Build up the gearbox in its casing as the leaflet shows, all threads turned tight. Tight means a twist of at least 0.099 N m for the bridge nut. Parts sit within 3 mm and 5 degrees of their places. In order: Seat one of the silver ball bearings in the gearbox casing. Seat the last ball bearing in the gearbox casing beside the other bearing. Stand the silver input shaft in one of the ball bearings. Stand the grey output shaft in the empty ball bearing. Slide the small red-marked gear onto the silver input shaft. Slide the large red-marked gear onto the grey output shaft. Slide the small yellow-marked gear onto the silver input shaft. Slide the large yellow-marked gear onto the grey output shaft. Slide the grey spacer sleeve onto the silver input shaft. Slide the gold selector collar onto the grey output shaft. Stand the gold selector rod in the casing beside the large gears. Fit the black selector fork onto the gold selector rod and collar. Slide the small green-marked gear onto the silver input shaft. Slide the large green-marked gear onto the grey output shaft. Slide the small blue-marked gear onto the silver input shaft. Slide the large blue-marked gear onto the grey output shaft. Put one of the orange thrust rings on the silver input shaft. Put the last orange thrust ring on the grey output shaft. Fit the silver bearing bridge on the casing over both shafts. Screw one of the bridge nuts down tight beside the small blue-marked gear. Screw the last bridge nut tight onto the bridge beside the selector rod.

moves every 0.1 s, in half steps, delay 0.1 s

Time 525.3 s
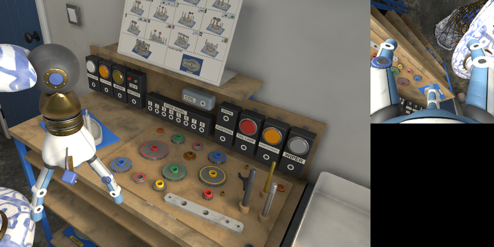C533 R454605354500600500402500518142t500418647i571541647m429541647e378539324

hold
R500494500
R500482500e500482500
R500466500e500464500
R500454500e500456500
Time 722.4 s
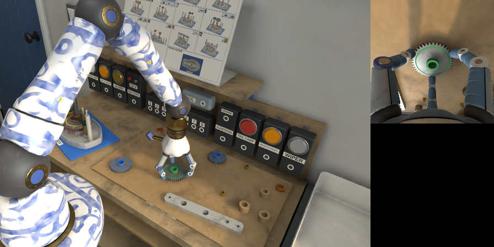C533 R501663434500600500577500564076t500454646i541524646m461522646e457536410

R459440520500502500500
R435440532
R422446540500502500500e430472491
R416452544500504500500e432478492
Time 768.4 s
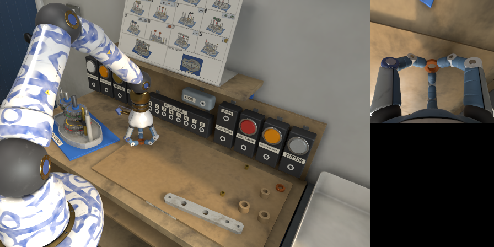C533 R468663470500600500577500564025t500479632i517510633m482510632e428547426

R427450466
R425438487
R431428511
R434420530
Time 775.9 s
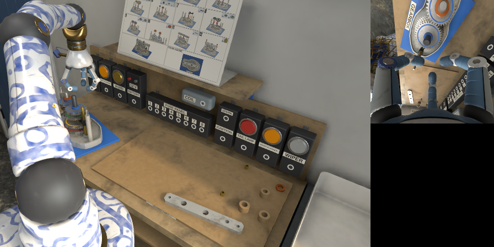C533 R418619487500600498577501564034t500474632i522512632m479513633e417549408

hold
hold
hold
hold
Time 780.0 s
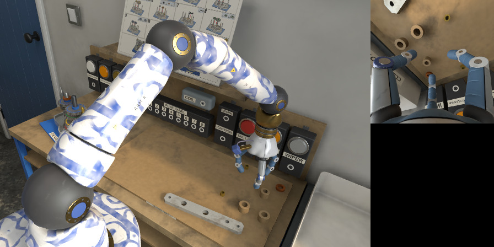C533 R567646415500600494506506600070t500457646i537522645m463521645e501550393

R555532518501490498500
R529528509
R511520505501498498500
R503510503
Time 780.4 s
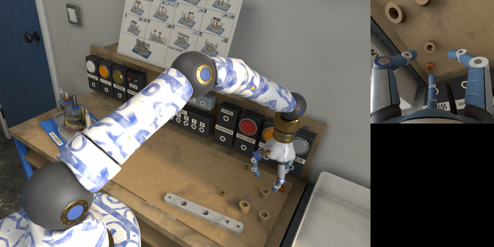C533 R578652418500600494500506600070t500457646i537522645m463521645e508559394

R501506503
hold
hold
hold
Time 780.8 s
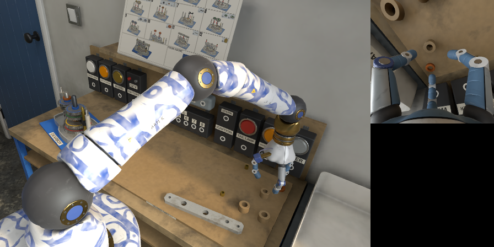C533 R578654418500600494500506600070t500457646i537522645m463521645e508560394

hold
hold
R498498499
hold
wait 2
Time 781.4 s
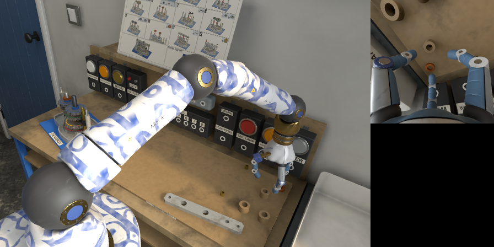C533 R578653418500600494500506600070t500457646i537522645m463521645e508560394

R503512497
R507522494
R507526492
R507526492
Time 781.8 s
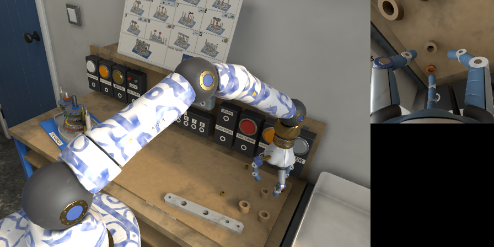C533 R579657417500600494500506600070t500457646i537522645m463521645e509561394

R506524496
R503520499
R501514498
R499508497
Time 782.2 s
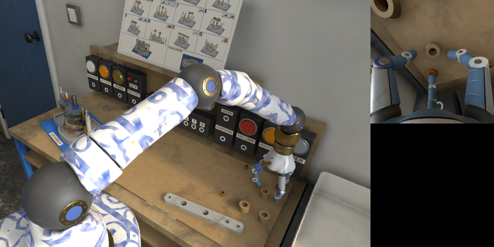C533 R580662417500600494500506600070t500457646i537522645m463521645e511565394

R497502497
R494500493
R491500485
R487500478e488482502
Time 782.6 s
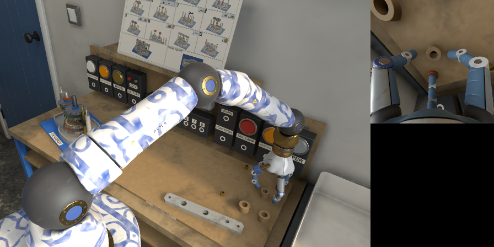C533 R579662415500600494500506600070t500457646i537522645m463521645e511564394

R486498477
R483498478
R489498485
R494498489
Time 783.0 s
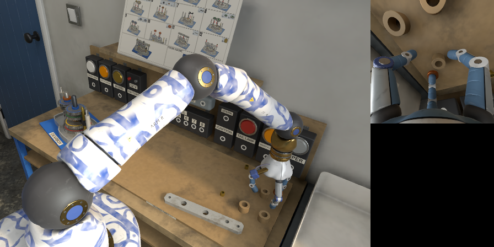C533 R576662410500600494500506600070t500457646i537522645m463521645e508559393

R498496495
R500490500
R500482500
R500476500
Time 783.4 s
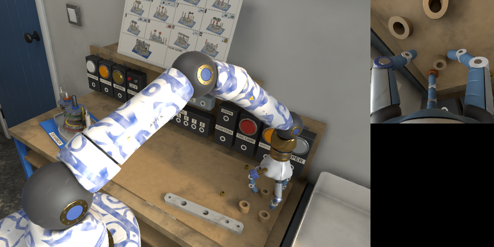C533 R575661410500600494500506600070t500457646i537522645m463521645e508558393

R500470500
R500470500
R500480500
hold
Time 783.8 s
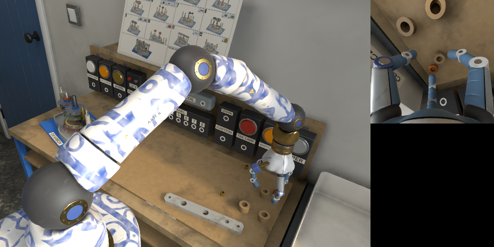C533 R575655410500600494500506600070t500457646i537522645m463521645e506554392

hold
hold
R502488501501504498500t500505494i495497493m505497493
R506476502503508499500t500509490i490494487m510494487
R516474509504516500500t500512488i490494489m510494489
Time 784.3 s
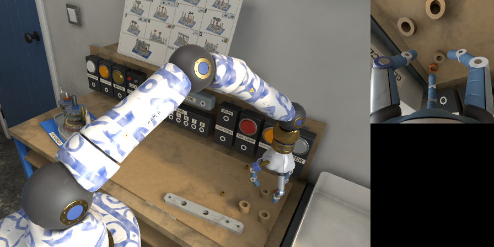C533 R576653410501600494502506600061t500460642i533519641m467519641e506553391

R528484516504524500500t500510494i501500500m499500500
R535504521504528500500t500500502i499499502m501500502
R536520523504530500500t500493505i499500498m501500498
R528528516504528500500t500497499i497499496
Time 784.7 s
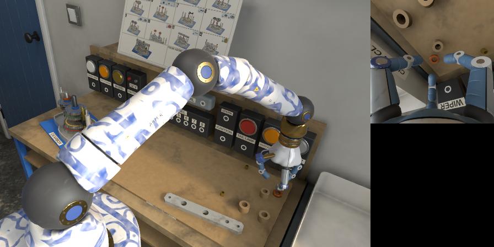C533 R581651413500600497517503598049t500470635i529517637m471517637e509558391

R516530509504522500500t500504495i498499497m502499497
R507524503504512500500t500506495i497498499m503498499
R502516501503506499500
R500508500
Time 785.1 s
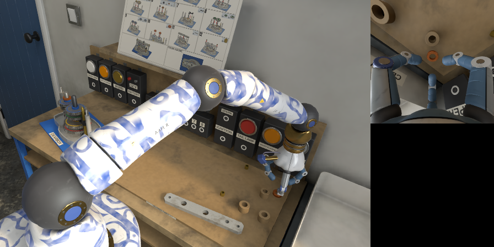C533 R585657415500600500533501594044t500470633i525515633m475515633e513565391

R500502500t500501500
hold
R500500500t500501500
Rt500501500
hold
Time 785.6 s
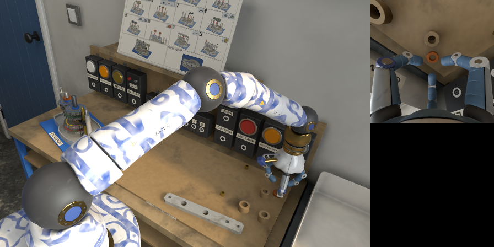C533 R585658415500600500534500594039t500472632i524514632m476514632e513565392

hold
R500510500
R500520500
R500528500
R500532500
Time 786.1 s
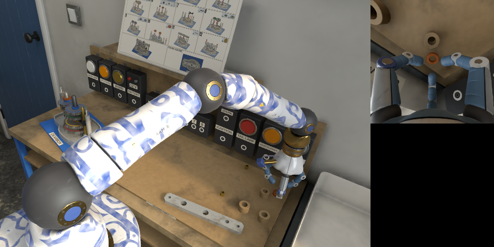C533 R585661416500600500534500594039t500472632i524514632m476514632e514567392

R500528500
R500520500
R500514500
R500508500
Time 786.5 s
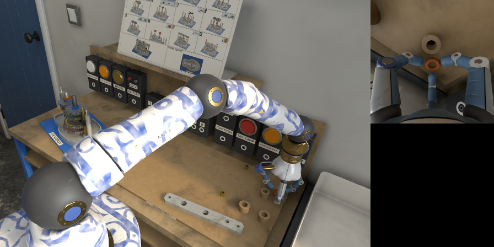C533 R585666416500600500534500594039t500472632i524514632m476514632e514570392

hold
hold
Rt500503500i498499500m502499500
Rt500505500i496498500m504498500
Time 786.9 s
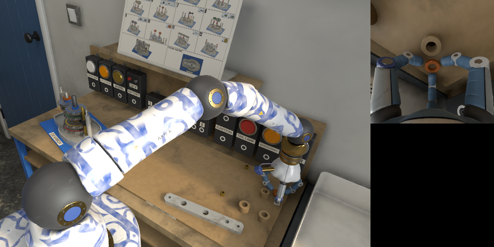C533 R585667416500600500534500594038t500472632i523514632m477514632e515570392

hold
Rt500504500i496497500m504497500
Rt500503500i496497500m504497500
Rt500503500i496497500m504497500
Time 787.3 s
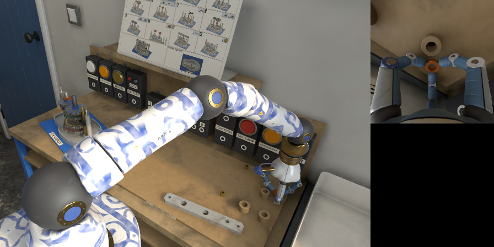C533 R585667416500600500534500594027t500478633i519511633m481511633e515570392

Rt500499499i499499499m501500499
Rt500501498i496498497m504498497
Rt500503497i495497496m505497496
R500490500t500503498
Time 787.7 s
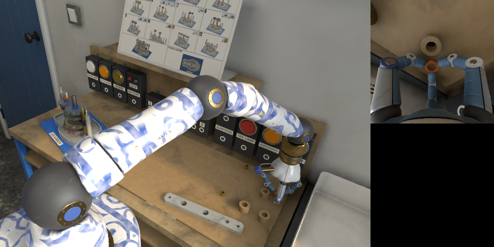C533 R585667416500600500534500594026t500478632i518510632m482510632e515570392

R496476498t500504499i495498498m505497498
R483462495
R465454490500502500500e464444509
R436456483500504500500i496497498
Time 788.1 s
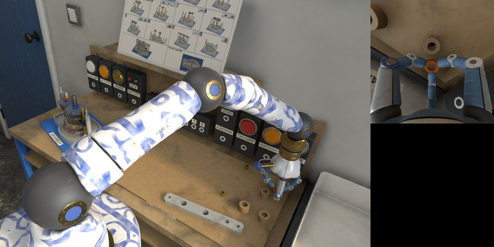C533 R583661415500600500534500594025t500479632i517510632m482510632e513566392

R411466479
R399474483499504502500
R396478495
R395480509497504501500
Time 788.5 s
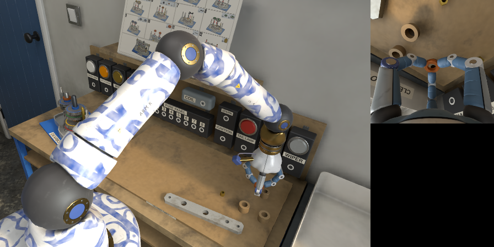C533 R564654411501600501537499593025t500479632i517510632m482510632e500548393

R397478521497504501500
R397478530498504504500
R400478535498504504500
R404478539499504502500e429470506
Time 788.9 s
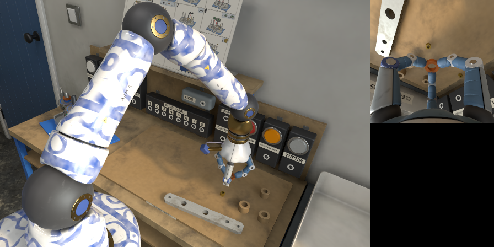C533 R541650416501600500539499592025t500479632i517510632m482510632e484536393

R404476545499504502500
R403478547499504502500
R405478548
R410478548499504502500
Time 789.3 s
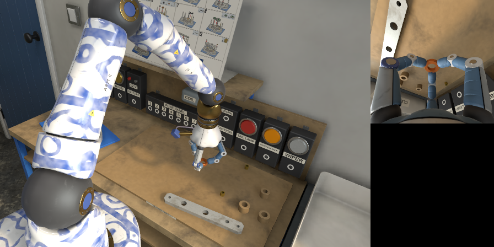C533 R521645426500600500542499591025t500479632i517510632m482510632e469530393

R407476549499504502500
R408476551500504500500
R409478549500504500500
R408478551e447498498
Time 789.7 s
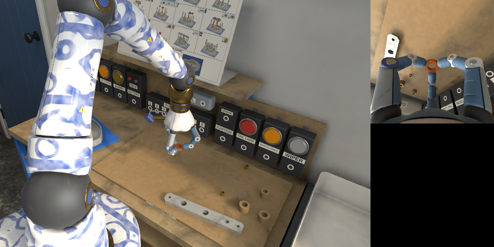C533 R501640437501600500545500589025t500479632i517510632m482510632e457527392

R408478551499502502500e449502499
R408478551499504502500e453502498
R411478550501504503500e457502500
R408478551502504501500
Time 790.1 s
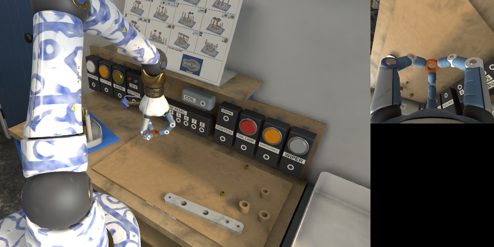C533 R478635449500600500547500588025t500479632i517510632m482510632e443527391

R409478549500504500500
R409476549
R411478550501504503500
R410478552
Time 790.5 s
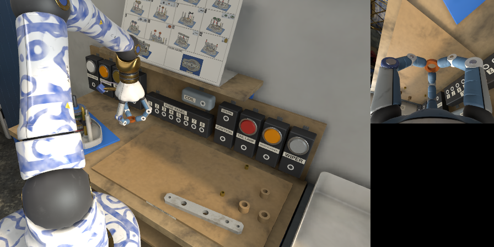C533 R458630460500600500550500587025t500479632i517510632m482510632e435529392

R411478550500504500500
R409478549500504500500i496496498m505497497
R408478551
R408478551501502503500e463536522
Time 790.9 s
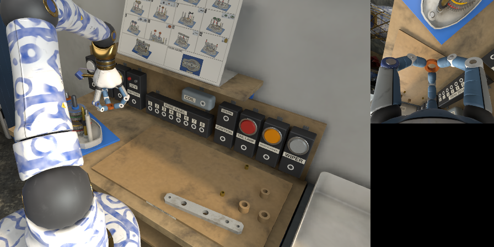C533 R439625472501600499552500585025t500479632i518509632m482510632e428535396

R409480549501504503500
R407482549502504501500
R411488548502504501500
R424498538
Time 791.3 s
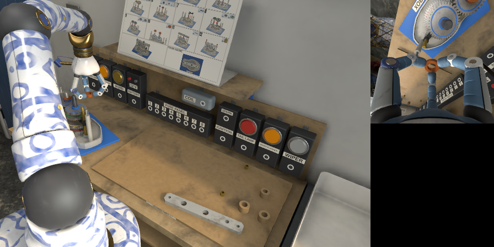C533 R421621481501600500554500584025t500479632i518509632m482510632e422542400

R441508528
R461512517502502501500
R479510509
R490506503
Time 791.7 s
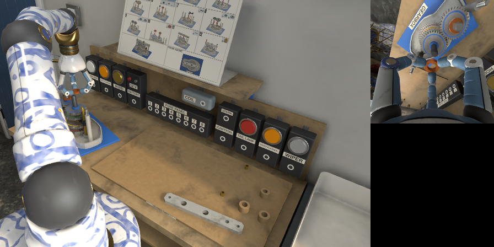C533 R410623487501600500556500583025t500479632i518509632m482510632e419551406

hold
R500500500
hold
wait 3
R494504504497500503500
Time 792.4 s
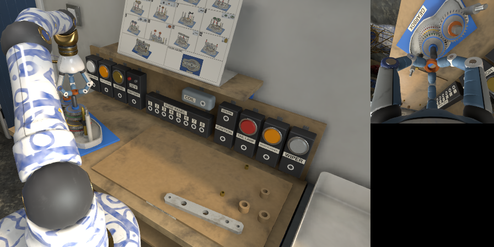C533 R409623487500600500556500583025t500479632i518509632m482510632e418552406

R488510508496500505500
R491514507497500503500
R495514502497500503500
R498512499
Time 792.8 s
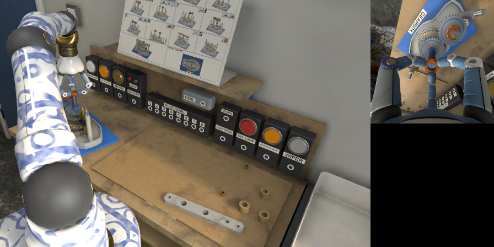C533 R407625488498600498556503583025t500479632i518509632m482510632e419556409

R500510500
R500508500
R500510500t500504498m504497498
R500514500
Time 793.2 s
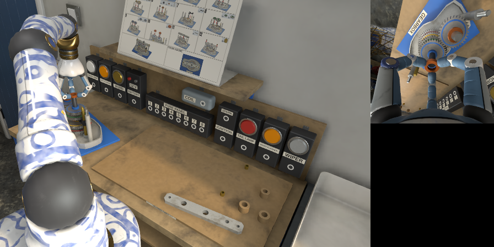C533 R407628488497600497556504583025t500479632i518509632m482510632e419557410

R501520498
R501528498
R501532498
R501528498
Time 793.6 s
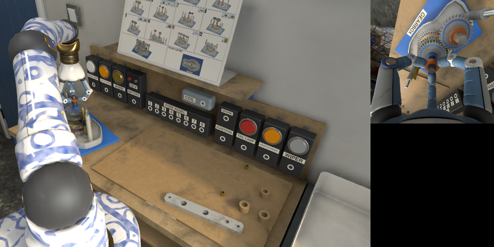C533 R407632488497600497556504583025t500479632i518509632m482509632e419558410

R501522498
R501514498
R500510500
hold
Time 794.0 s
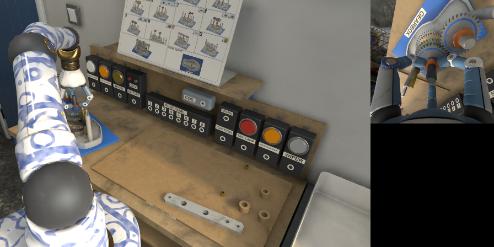C533 R407637488497600497556504583025t500479632i518509632m482509632e418559410

hold
hold
Rt500503498i497498498m503497498
R501498498t500501499i499499499m501499499
Rt500499500i501500500m500501500
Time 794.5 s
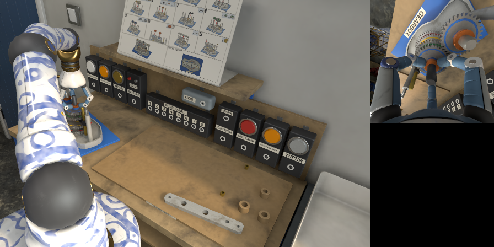C533 R407638488497600497556504583026t500478632i518509632m482509632e418559410

R500494500t500499500i501501500m499501500
R500480500t500498500i501501500m498501500
R500466500t500497500i502501500m498501500
R500460500t500498500i503502500m497501500
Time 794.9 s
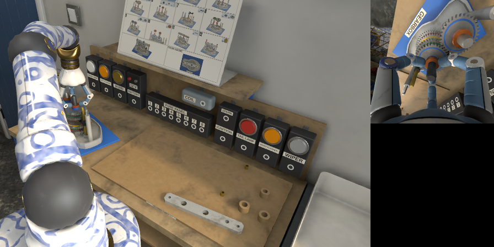C533 R407635488497600497556504583029t500476632i519510632m481511632e418559410

R500464500m498501500
R503480499m499501500
hold
R500498500
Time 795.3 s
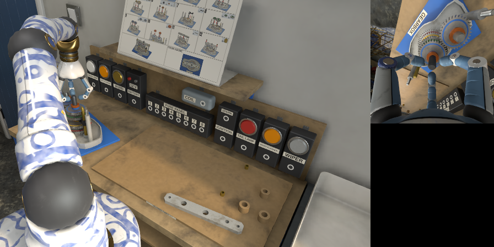C533 R407629488497600497556504583034t500475632i522512633m479512632e419556409

hold
hold
Rt500493506i505504506m494504506
Rt500481512i521513514m479513514
Rt500460515i533520515m466520515
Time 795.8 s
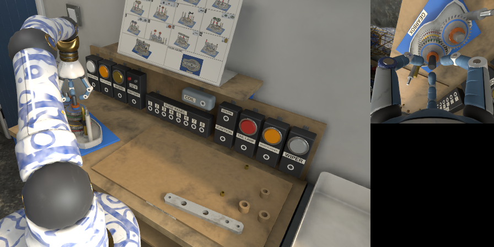C533 R407629488497600497556504583051t500466639i529517640m471517640e419557409

Rt500456508i537522508m462522508
Rt500467501i527515501m473515501
Rt500482497i517509497m483510497
hold
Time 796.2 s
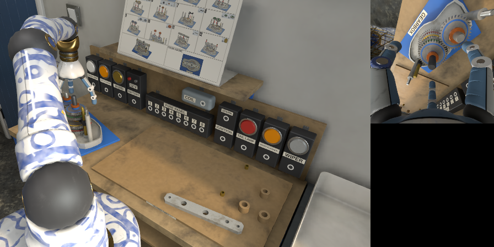C533 R407629488497600497556504583137t500423648i566538648m434538648e419557409

hold
Rt500499500
hold
R503498499t500506500i497499500m503498500
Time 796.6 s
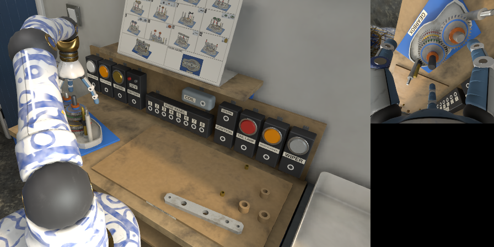C533 R407629488497600497556504583142t500418646i571541646m429541646e419557409

R509488493t500512500i492496500m508495500
R522476483t500512500i489494500m511494500
R541478467500498500500t500510500i490494500m510494500e500452468
R563490452t500506500i490494500m510494500
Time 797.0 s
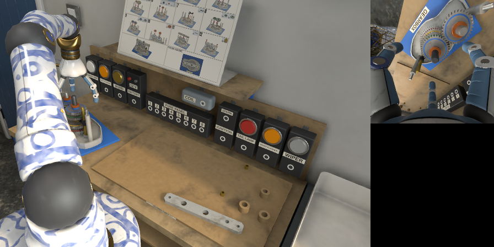C533 R410626485497600497556504583124t500430647i561535647m439535647e420553407

R575502442501498498500t500504500i490494500m510494500
R585512435501496498500t500504500i490494500m510494500
R586516431t500506500i490494500m510494500
R588518432498498499500t500508500i490494500m510494500
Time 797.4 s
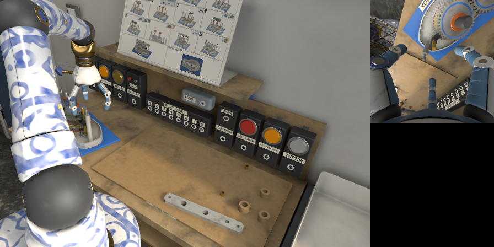C533 R427628472497600498554503584101t500437647i549528647m451528647e423539398

R588518432499498497500t500509500i490494500m510494500
R588518432499496497500t500509500i490494500m510494500e527464470
R588516432t500508500i496498500m504498500e528470474
R587518434499498497500t500508500i496498500m504498500
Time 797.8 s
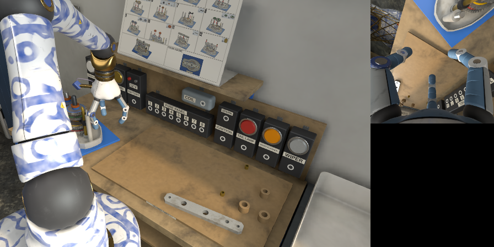C533 R445632457498600498552503586076t500448647i537521647m463521647e430529390

R588518432499498497500t500510500
R586518431t500502499i496498499m504498499
R588518432501498498500t500504499i491495498m509495498
R587518434501496498500t500504500i499500500m501500500
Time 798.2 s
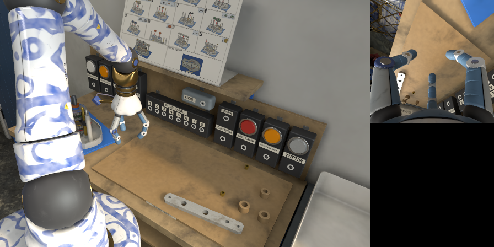C533 R464636442498600499551502586065t500456646i534520646m466520646e438524385

R587518434t500504500i498499500m502499500
R587518434498498499500t500502501i504502501m496502501e535494495
R587518434498498499500e534496496
R586518431499498497500e540496497
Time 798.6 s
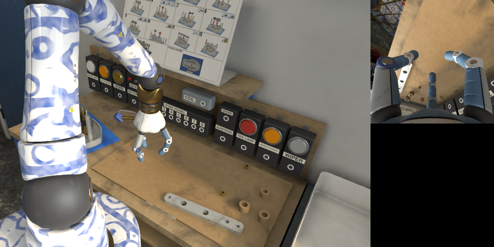C533 R483640428498600499549502587061t500460647i532519646m468519646e447521382

R588518432501498498500e544498498
R588518432501498498500
R585518433499496497500
R585520433
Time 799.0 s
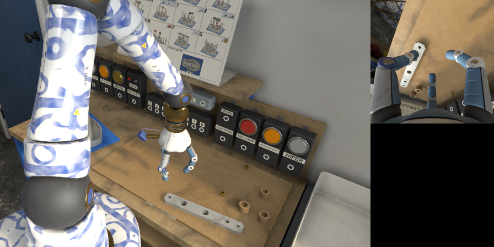C533 R502644413499600500547501588063t500460647i534520647m466520646e457521382

R585522433499498497500
R584526437501498498500
R567532447
R547534463
